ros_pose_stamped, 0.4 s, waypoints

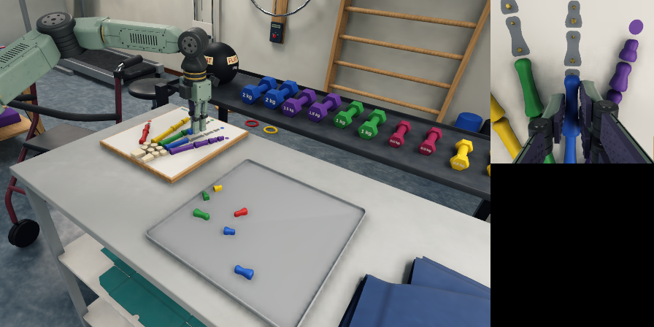R 748 -212 63, 0 0 -100, -13 -99 0, 14. Base. Camera 126 -839 511, 68 48 -55, 60 -80 5
pose: {position: {x: 0.7476, y: -0.2120, z: 0.0626}, orientation: {x: 0.998, y: -0.065, z: -0.002, w: 0.000}}
gripper: {position: 0.0135}
base: {forward: 0.0000, left: 0.0000, turn_left: 0.000}

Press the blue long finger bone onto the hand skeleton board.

pose: {position: {x: 0.7468, y: -0.2124, z: 0.0565}, orientation: {x: 0.998, y: -0.066, z: -0.002, w: 0.000}}
gripper: {position: 0.0003}
